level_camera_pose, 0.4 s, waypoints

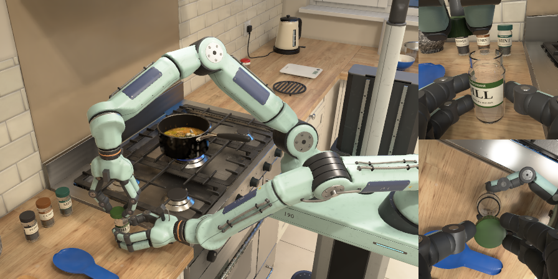R -265 777 994, 0 100 0, 99 0 -16, 31, tips 0 -27 176, 15 23 177, -15 29 178. L -256 873 1012, -93 21 29, 29 0 96, 36, tips 0 30 176, 15 -28 178, -15 -28 178. Camera 911, 0 49 87, 100 0 0
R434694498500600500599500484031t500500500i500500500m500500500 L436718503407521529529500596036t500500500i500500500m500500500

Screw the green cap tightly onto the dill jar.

R434697504500600500599500484016t500527489i500479492m500477492 L436718503407521529529500596021t500472489i500521493m500521493
